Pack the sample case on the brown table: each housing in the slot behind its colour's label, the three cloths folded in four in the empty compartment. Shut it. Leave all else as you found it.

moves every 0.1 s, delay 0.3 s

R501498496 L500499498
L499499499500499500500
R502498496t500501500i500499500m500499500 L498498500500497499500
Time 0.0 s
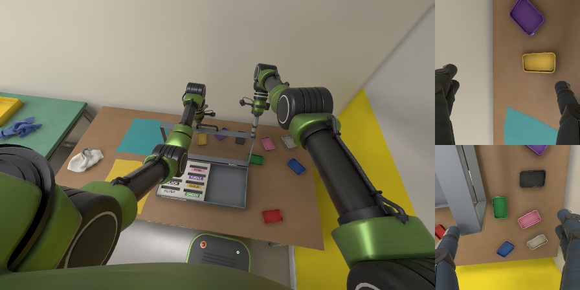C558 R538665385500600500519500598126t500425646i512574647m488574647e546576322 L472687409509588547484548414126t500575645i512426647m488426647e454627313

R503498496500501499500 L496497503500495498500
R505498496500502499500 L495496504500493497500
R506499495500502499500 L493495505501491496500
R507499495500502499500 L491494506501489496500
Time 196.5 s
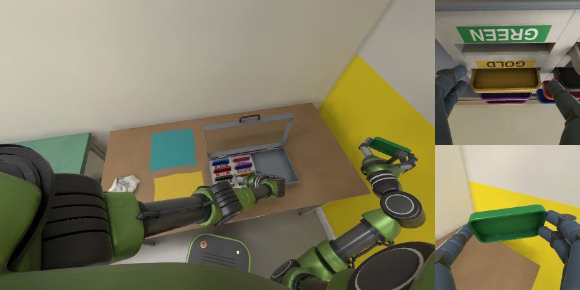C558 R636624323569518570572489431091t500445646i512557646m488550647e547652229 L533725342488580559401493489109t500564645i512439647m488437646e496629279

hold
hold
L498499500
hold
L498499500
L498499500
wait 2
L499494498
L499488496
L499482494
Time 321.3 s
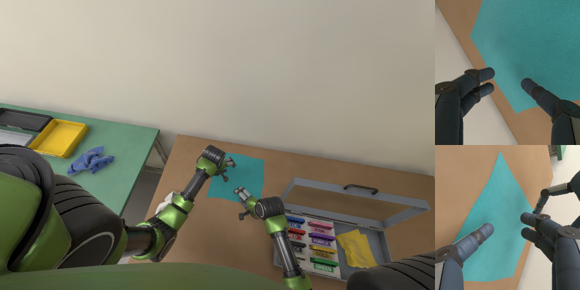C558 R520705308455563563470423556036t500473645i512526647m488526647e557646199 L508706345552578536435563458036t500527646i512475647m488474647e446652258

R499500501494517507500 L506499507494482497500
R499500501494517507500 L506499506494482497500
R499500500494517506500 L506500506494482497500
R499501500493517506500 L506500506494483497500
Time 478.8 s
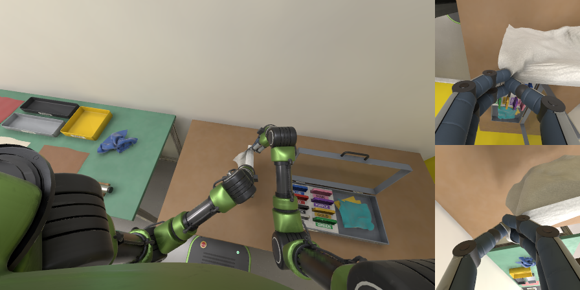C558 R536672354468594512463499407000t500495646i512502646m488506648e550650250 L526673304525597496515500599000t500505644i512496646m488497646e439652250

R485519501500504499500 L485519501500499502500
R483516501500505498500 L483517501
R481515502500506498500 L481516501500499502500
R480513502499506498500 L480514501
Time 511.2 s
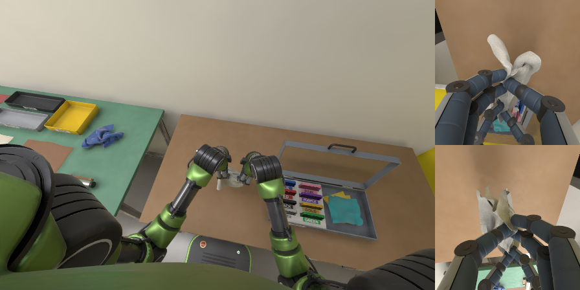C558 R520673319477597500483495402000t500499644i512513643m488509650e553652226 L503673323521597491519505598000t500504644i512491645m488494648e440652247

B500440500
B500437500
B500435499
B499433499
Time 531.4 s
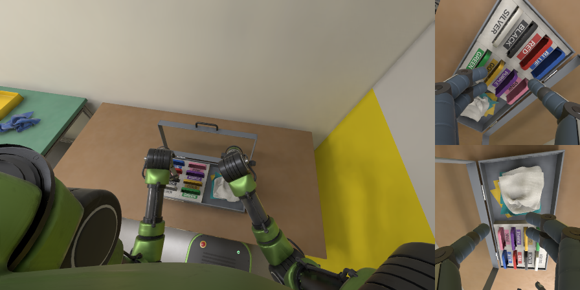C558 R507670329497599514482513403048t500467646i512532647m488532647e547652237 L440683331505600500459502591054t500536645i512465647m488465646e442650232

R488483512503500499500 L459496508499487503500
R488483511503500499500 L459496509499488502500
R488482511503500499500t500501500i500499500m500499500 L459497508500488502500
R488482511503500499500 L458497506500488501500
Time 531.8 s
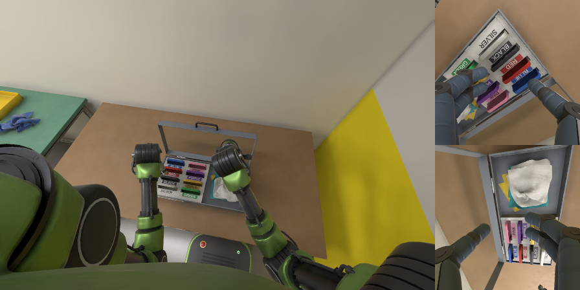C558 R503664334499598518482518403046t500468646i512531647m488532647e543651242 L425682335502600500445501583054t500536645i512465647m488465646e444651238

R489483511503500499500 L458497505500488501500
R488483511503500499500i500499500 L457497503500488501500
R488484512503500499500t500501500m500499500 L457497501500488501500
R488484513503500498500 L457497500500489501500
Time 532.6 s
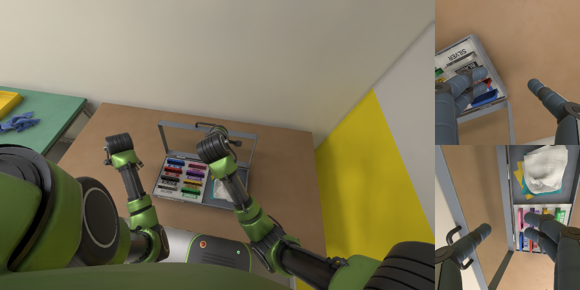C558 R494652343502597525483525405044t500469646i512530647m488530647e534648253 L395680339500600500423501563054t500536645i512465647m488465646e442652253

R488488515504500499500t500501500 L458497493500489500500
R489490517504500499500 L457497492501489500500
R489493517503500499500i500499500m500499500 L457498492500489501500
R490495519503500499500 L457498491500489501500
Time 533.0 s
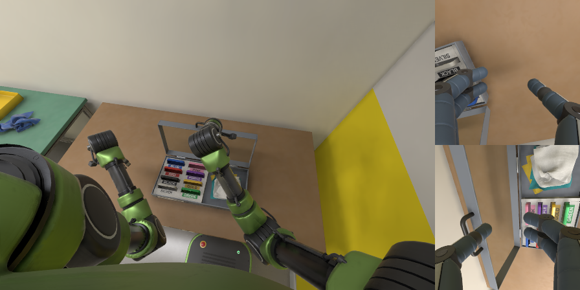C558 R490648348504596529483529406042t500470646i512530647m488529647e530645257 L379680338500600499415500552054t500536645i512465647m488465646e438651259

R491497520 L458497490500489501500
R492498521 L458497489500489501500
R492499522t500501500i500499500m500499500 L458498489500489501500
R493500522 L458498488500489500500
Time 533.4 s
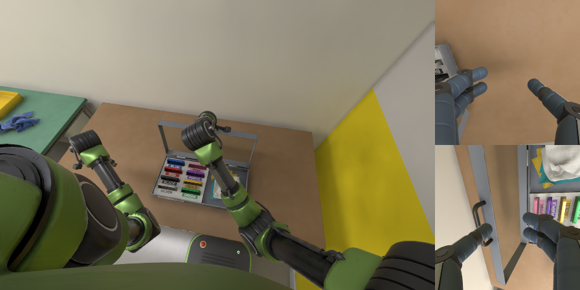C558 R486645355506594533484533407041t500471646i512529647m488529647e526643262 L364679335500600500408500540054t500536645i512465647m488465646e432650265

R494500522 L458498488500489500500
R496501521 L461498488500490500500
R497500519i500499500m500499500 L465499489500491501500
R498501515 L472499491500493501500
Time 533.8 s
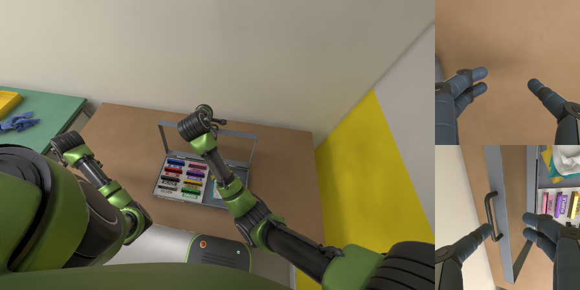C558 R483645363506594533484534407040t500471646i512528647m488528647e523640268 L348679332500600500404500527054t500536645i512465647m488465646e424648269

R499500511 L479498493500495501500
L488498495
hold
R501499499 L500499498500499500500
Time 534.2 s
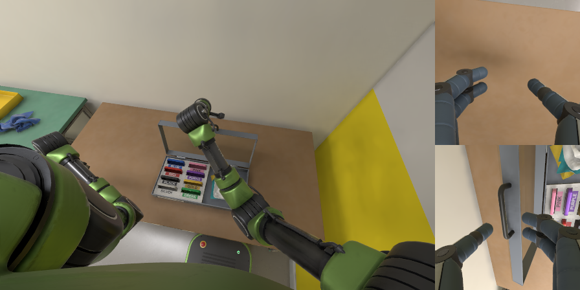C558 R481645370506594533484534407039t500471646i512527647m488527647e521636272 L335679328500600500401500516054t500536645i512465647m488465646e417646272

hold
hold
hold
hold
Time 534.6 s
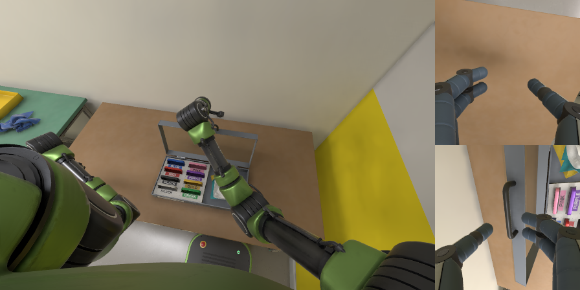C558 R481646372506594534484534407038t500471646i512527647m488527647e521636273 L332679327500600500401500514054t500536645i512465647m488465646e415645273

R501499498
L502498498
hold
hold
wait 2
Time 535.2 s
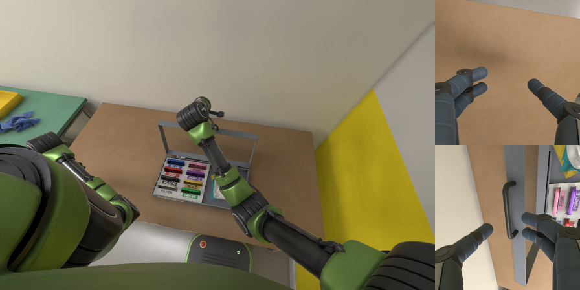C558 R481646372506594534484534407038t500471646i512527647m488527647e521636273 L332678327500600499401500513054t500536645i512465647m488465646e415645273

R501501499t500503499i500498499m500498499
R502504500t500506499i500495499m500495499
R502508501t500503500i500498500m500498500
R502511503t500507498i500494499m500494499
R502513504t500501500i500499500m500499500
R502514504t500505499i500496499m500496499
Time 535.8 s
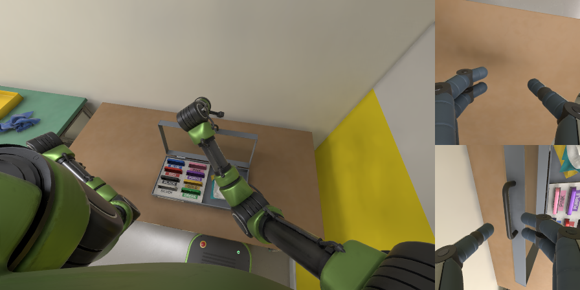C558 R481647372506594534484534407032t500475645i512524646m488525646e521636273 L332678327500600499401500513054t500536645i512465647m488465646e415645273

R503514503t500499501i500500501m500501501
R503513503t500503500i500498500m500498500
R502512503t500499501i500501501m500501501
R502511503t500498501
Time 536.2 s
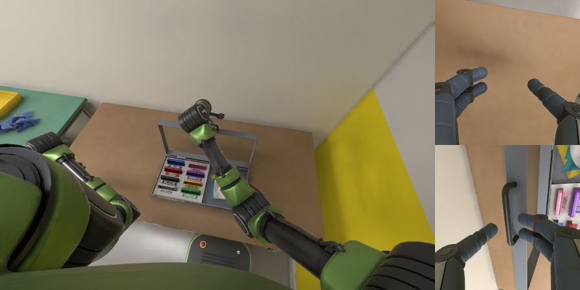C558 R481651374506594534484534407027t500478644i512522646m488522646e522636273 L332678327500600499401500513054t500536645i512465647m488465646e415645273

R502509502t500498501i500500501m500500501
R502506501m500499500
R501504500i500499500
hold
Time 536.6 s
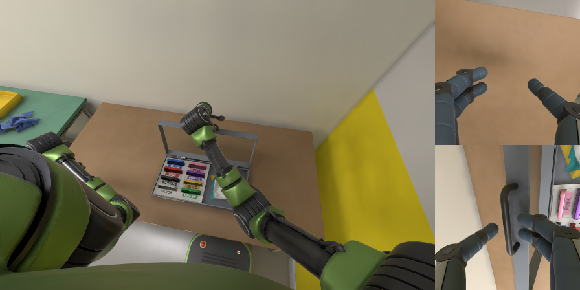C558 R482656375506594534484534407026t500479645i512522646m488522646e522637273 L332678327500600499401500513054t500536645i512465647m488465646e415645273

hold
hold
Rt500504500i500495500m500496500
Rt500505500m500495500
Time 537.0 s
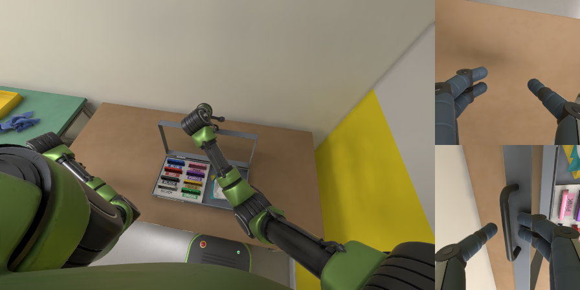C558 R482658376506594534484534407027t500477646i512521647m488521647e523637273 L332678327500600499401500513054t500536645i512465647m488465646e415645273

Rt500505500i500494500m500495500
Rt500505500i500494500m500495500
Rt500505500i500494500m500495500
Rt500505500i500494500m500495500
Rt500505500i500494500m500495500
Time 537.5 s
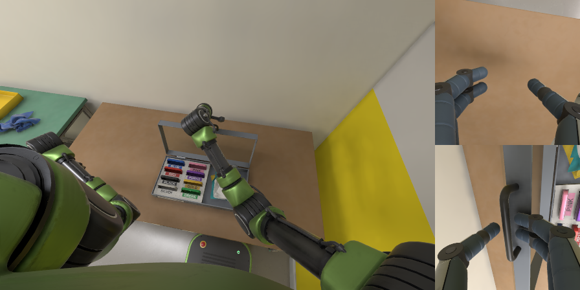C558 R482658376506594534484534407018t500482646i512517647m488517647e523637273 L332678327500600499401500513054t500536645i512465647m488465646e415645273

Rt500505500i500494500m500495500
Rt500505500i500494500m500495500
Rt500505500m500495500
Rt500501499i500498499m500499499
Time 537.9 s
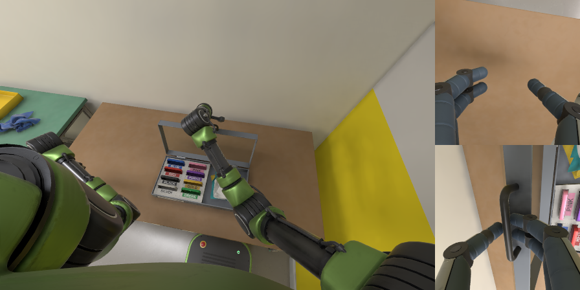C558 R482658376506594534484534407006t500488646i512510647m488512647e523637273 L332678327500600499401500513054t500536645i512465647m488465646e415645273

Rt500504498i500496498m500497499
Rt500508496i500493497m500495498
Rt500509496i500492497m500494498
Ri500493497m500495498
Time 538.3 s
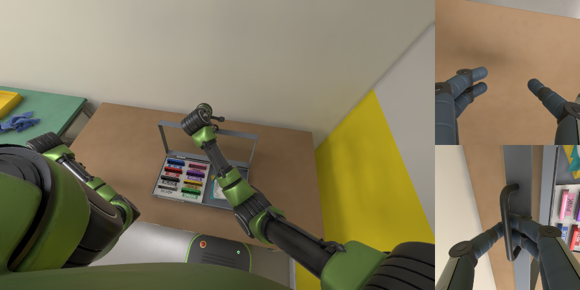C558 R482658376506594534484534407000t500492645i512505647m488506646e523637273 L332678327500600499401500513054t500536645i512465647m488465646e415645273

R501498498i500493497m500495498
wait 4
R502497498
hold
hold
R501497498
R501496496
R500496494501500499500
R500495492
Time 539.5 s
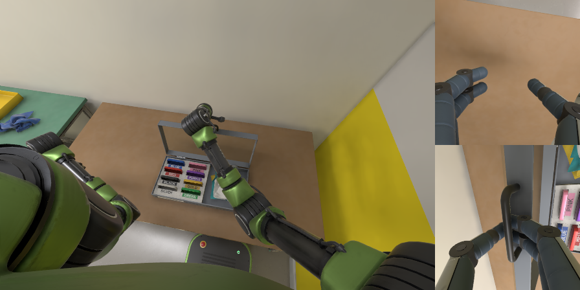C558 R482658376506594534484534407000t500494644i512504646m488504646e523637272 L333678327500600499401500513054t500536645i512465647m488465646e416645273

R500495491
R500495491501501500500
R500495491i500492496m500494497
R500496492501500500500
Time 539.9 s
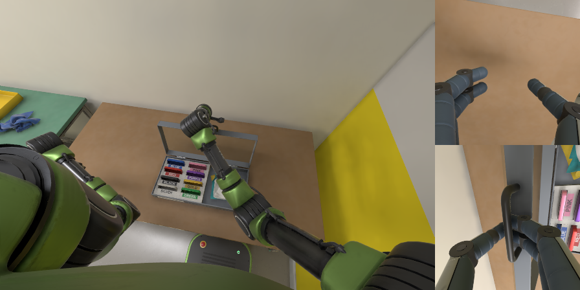C558 R482657374507594534484535408000t500495644i512504647m488504646e523638271 L333678327500600499401500513054t500536645i512465647m488465646e416645273

R500494491
R500494491
R500494491501500500500
R500494491t500505498
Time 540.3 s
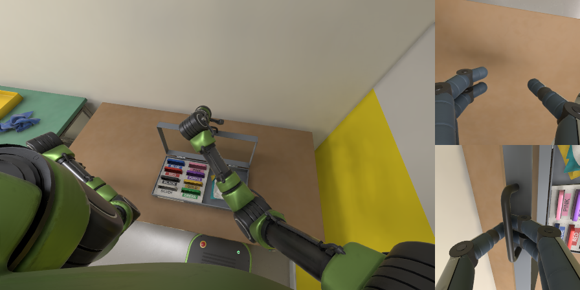C558 R481657372507593535483536408000t500495644i512504647m488504646e523638270 L333678327500600499401500513054t500536645i512465647m488465646e416645273

R500494491
R500494491501500500500
R500494491
R500494491
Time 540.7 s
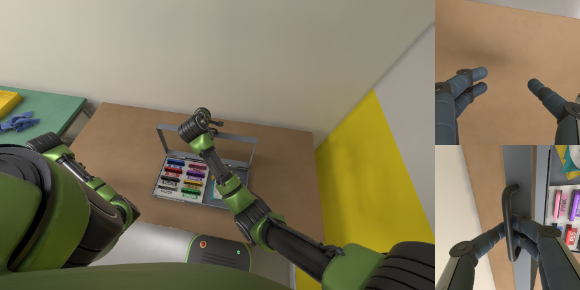C558 R481656369507593536484537408000t500495644i512504647m488505646e523639268 L333678327500600499401500513054t500536645i512465647m488465646e416645272

R500494491
R500494490501500500500
R500494490i500490495m500492496
R500494491
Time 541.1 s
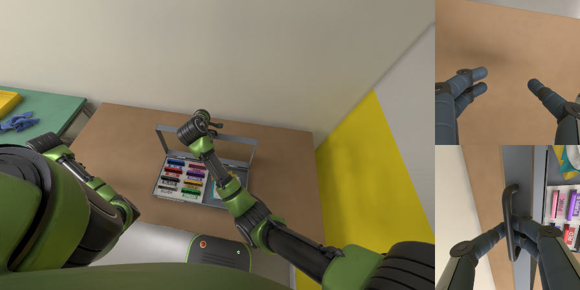C558 R480656367507593537484537409000t500495644i512505647m488505646e524640266 L333678327500600499401500513054t500536645i512465647m488465646e416645272

R501496497
R501495499
hold
R501495499
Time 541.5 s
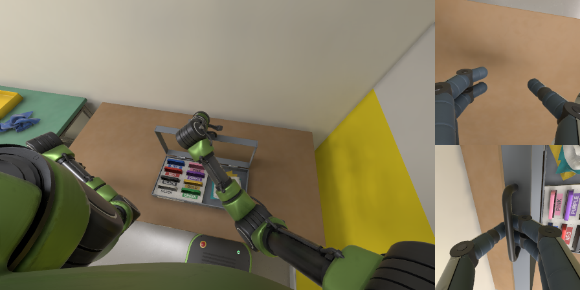C558 R480655365507592537484538409000t500495644i512505647m488505646e524641264 L333678327500600499401500513054t500536645i512465647m488465646e416645272

Rt500504499
hold
hold
R500496495t500504498
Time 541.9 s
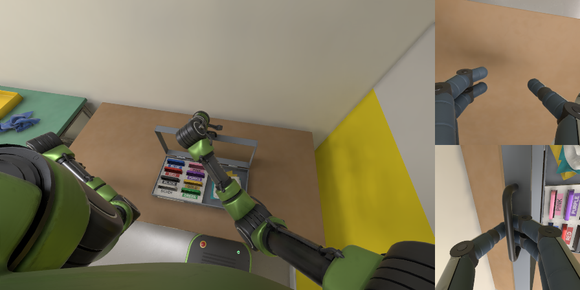C558 R480655365507592537484538409000t500495644i512505647m488505646e524641265 L333678327500600499401500513054t500536645i512465647m488465646e416645272

R500498491m500491495
R498499485501499500500
R497499480
R497498475502500500500i500491496m500492496
R496498472502500500500
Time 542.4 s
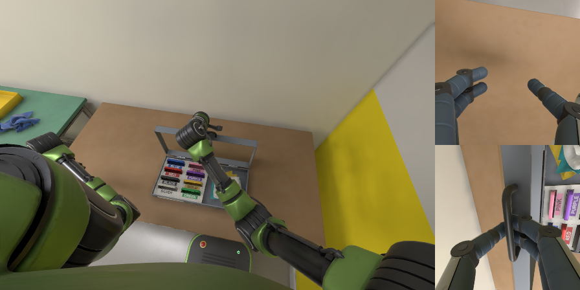C558 R480656363507592538484539409000t500495645i512504647m488505645e524642263 L332678327500600499401500513054t500536645i512465647m488465646e415645272

R496500471502500500500
R496500470502500500500
R496503470503500499500t500507496m500493497
R496504471503500499500
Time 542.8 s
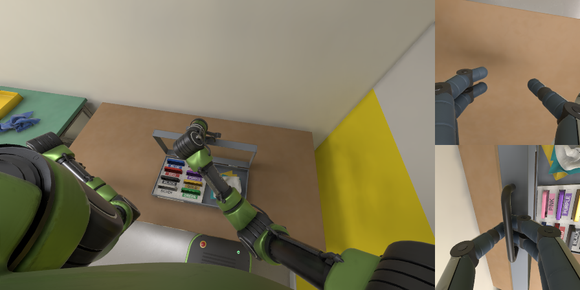C558 R478656356507591540484541410000t500495645i512503646m488504645e526643259 L332678327500600499401500513054t500536645i512465647m488465646e415645273

R496504471
R496505471502500500500
R496506471503500500500
R496508471503500499500
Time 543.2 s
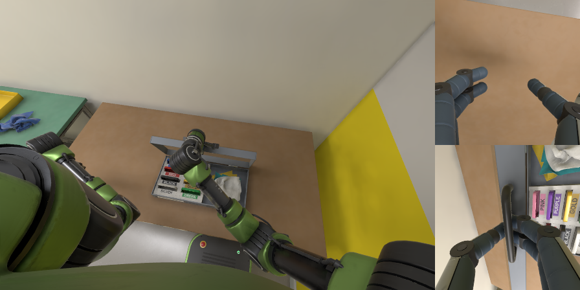C558 R477657347508590543485544412000t500495644i512503646m488504645e528646253 L332678327500600499401500513054t500536645i512465647m488465646e415645273

R496509472503500499500i500493497
R496510473m500496498
R496511473502500500500
R497511474502500500500
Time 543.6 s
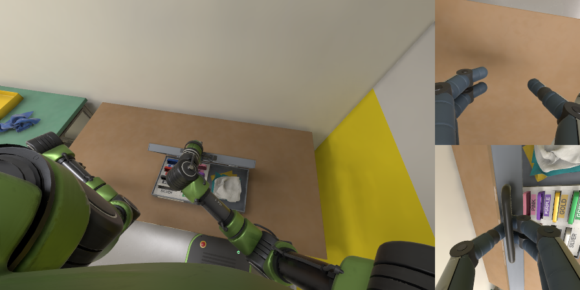C558 R475661336508588547485547413000t500496644i512503646m488503645e532649245 L332678327500600499401500513054t500536645i512465647m488465646e415645273

R497512474503500500500
R497513474
R497513476502500499500
R497512479502500499500
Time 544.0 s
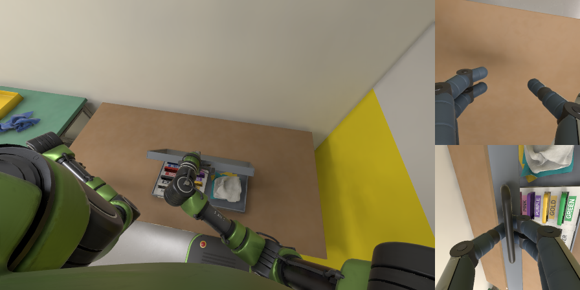C558 R473665328508587549485550415000t500496644i512503646m488504645e536650240 L332678327500600499401500513054t500536645i512465647m488465646e415645273

R498509484
R499507487502500500500
R500504491
hold
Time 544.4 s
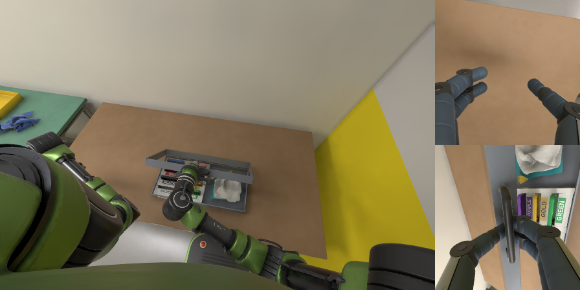C558 R472670321509585551485552416000t500496644i512503646m488504645e538651238 L332678327500600499401500513054t500536645i512465647m488465646e415645273

hold
R501498498
hold
hold
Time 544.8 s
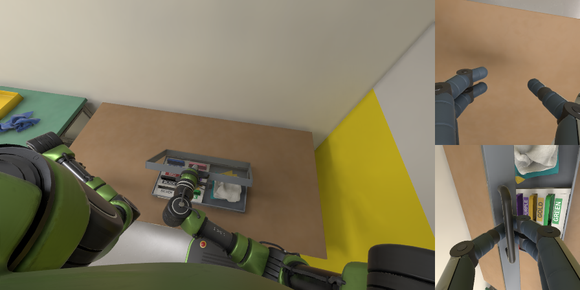C558 R472671319509585552485553417000t500496644i512503646m488504645e540651237 L332678327500600499401500513054t500536645i512465647m488465646e415645273

R501500497
R500502494
R500506490
R499509487501500500500
R499511485502500500500
R498513484502500500500
R498515483502500500500
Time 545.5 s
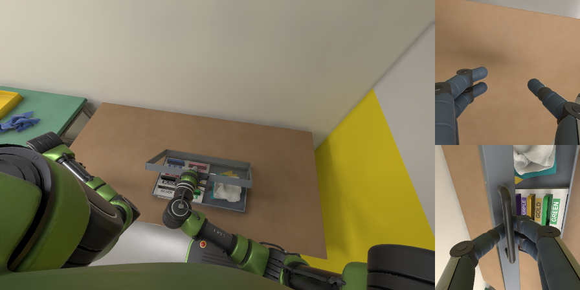C558 R471673317509585553485553417000t500496644i512503646m488504645e540651236 L332678327500600499401500513054t500536645i512465647m488465646e415645273

R498516483502500499500
R498517484502500499500
R498517484502500500500
R498517485502500500500
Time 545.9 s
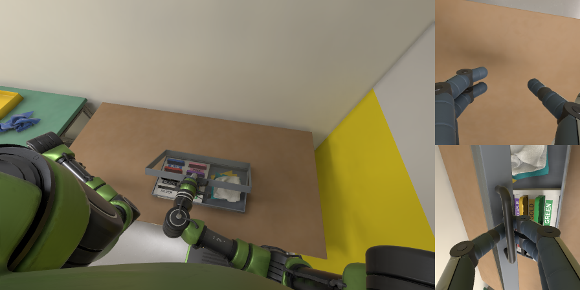C558 R470679312510583555486556418000t500496644i512503646m488504645e542651234 L332678327500600499401500513054t500536645i512465647m488465646e415645273

R499518485502500500500
R499518486502500500500
R499518486502500500500
R499519487502500500500
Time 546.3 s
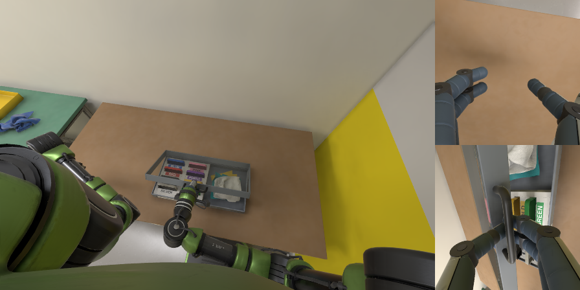C558 R469686307510581557486558420000t500496644i512503646m488504645e543651233 L332678327500600499401500513054t500536645i512465647m488465646e415645273

R499519488502500499500
R499520488503500499500
R499520489
R499520490502500500500
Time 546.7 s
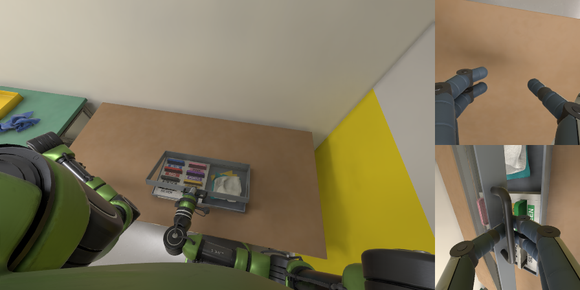C558 R469692303510580559486560421000t500496644i512503646m488504645e544651233 L332678327500600499401500513054t500536645i512465647m488465646e415645273

R499520491502500500500
R499521491502500500500
R500521491502500500500
R500520493502500500500
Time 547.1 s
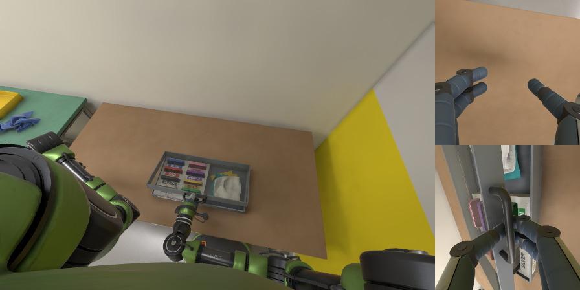C558 R468700300511578562486563423000t500496644i512503646m488504645e542651233 L332678327500600499401500513054t500536645i512465647m488465646e415645273

R500517494
R500513495501500500500
R500510496501500500500
R500506497
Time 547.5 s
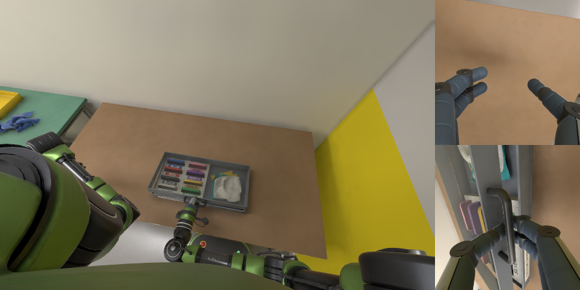C558 R468707298511576564486565425000t500496644i512503646m488504645e541651233 L332678327500600499401500513054t500536645i512465647m488465646e415645273

hold
R501500498
hold
hold
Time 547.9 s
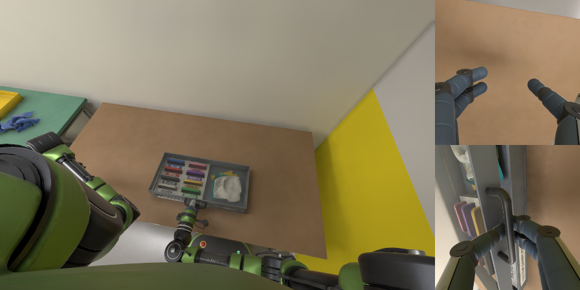C558 R468711298511576564487565426000t500496644i512503646m488504645e539651233 L332678327500600499401500513054t500536645i512465647m488465646e415645273

hold
R501501498
R500503498
R500504497501500500500
R500504497
R501503498
R501504498
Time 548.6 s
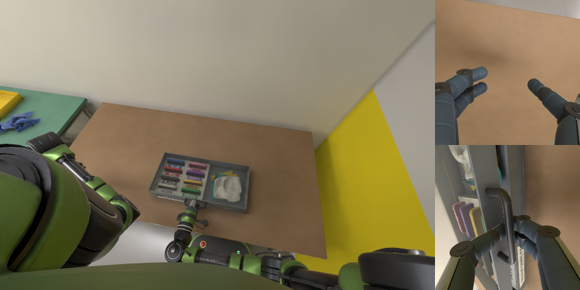C558 R468712297511576564487565426000t500496644i512503646m488504645e539651233 L332678327500600499401500513054t500536645i512465647m488465646e415645273

R500504498
R500504498501500500500
R501504498
R501506498
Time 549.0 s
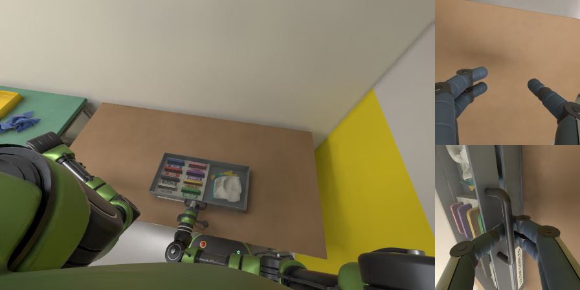C558 R468713297511575565487566426000t500496644i512502646m488504645e538651233 L332678327500600499401500513054t500536645i512465647m488465646e415645273

R501506498
R501505498501500500500t500507497
R501503498
hold
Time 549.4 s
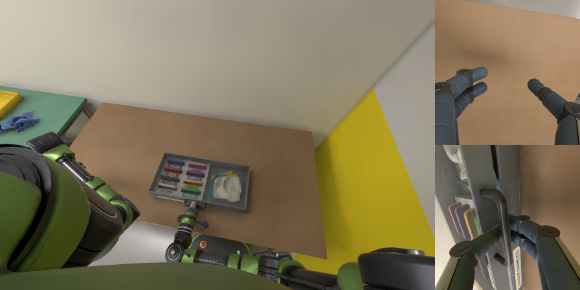C558 R468716297511575566487567427000t500495644i512502646m488503645e537651233 L332678327500600499401500513054t500536645i512465647m488465646e415645273

hold
R501500498t500501500i500498499m500501501
R500496497t500500501i500500499m500502501
R500492495t500498500i500503500m500504501
Rt500489501i500514501m500512501
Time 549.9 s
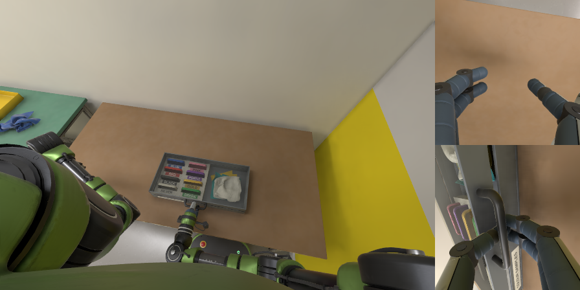C558 R468716297511574566487567427000t500495644i512502646m488503645e536651234 L332678327500600499401500513054t500536645i512465647m488465646e415645273

Rt500488500i500515501m500513501
Rt500488500
Rt500495500
R501499499
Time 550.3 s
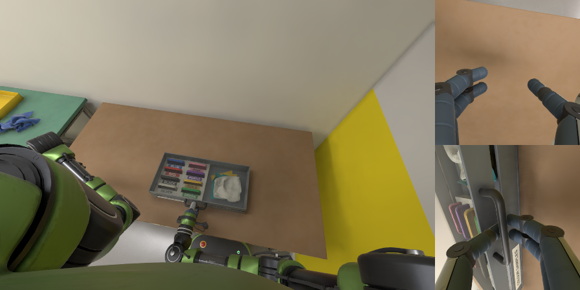C558 R468715296511574566487567427005t500488645i512509646m488510646e537651233 L332678327500600499401500513054t500536645i512465647m488465646e415645273

Rm500501500
R500497497
R500494494
R499491490
R499488489
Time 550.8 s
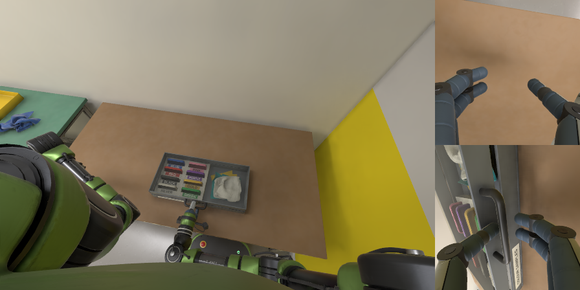C558 R468714296511574566487567427020t500481645i512518647m488518647e537651233 L332678327500600499401500513054t500536645i512465647m488465646e415645274

R499485491498500500500
R500483494497500500500t500504500i500496500m500496500
R501483497494500501500t500506498i500494498m500495498
R501483499491500501500t500503500i500496500m500497500
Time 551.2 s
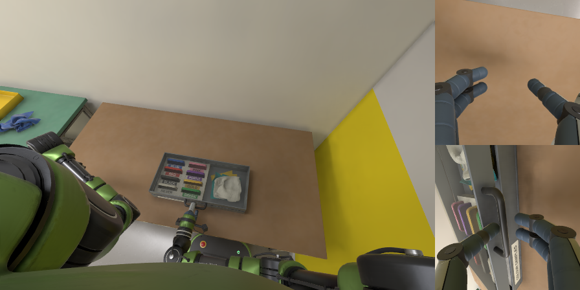C558 R467712294511574566487567427020t500481645i512518647m488518647e538651233 L332678327500600499401500513054t500536645i512465647m488465646e415645273

R500483501489500502500t500504500i500495500m500495500
R500483501489500502500m500497501
R501486502487500503500t500504500i500495500m500496500
R501489504486500503500t500504500i500495500m500495500
